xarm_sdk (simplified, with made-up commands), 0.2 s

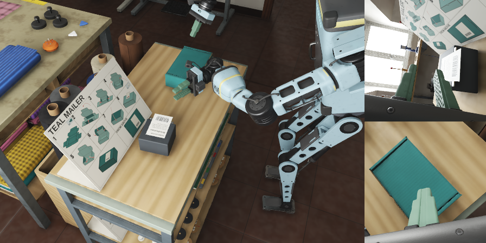R 617 -119 1020, 34 37 -86, 74 -67 0, 0. L 625 254 990, 65 76 -10, -7 -8 -100, 29. Base. Camera 437 1181 1895, 12 -65 -75, -98 -17 0
right.set_servo_cartesian([616.8, -119.1, 1019.7, -180.0, -30.3, 47.9])
right.set_gripper_position(0)
left.set_servo_cartesian([624.6, 254.5, 989.6, -95.7, 0.0, -40.5])
left.set_gripper_position(223)
base.move(0.0, 0.0, 0.0)

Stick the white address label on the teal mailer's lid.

right.set_servo_cartesian([619.6, -117.5, 1017.9, -179.9, -30.1, 47.9])
left.set_servo_cartesian([627.5, 256.4, 987.1, -95.8, 0.1, -40.4])
base.move(1.8, 1.3, -0.2)
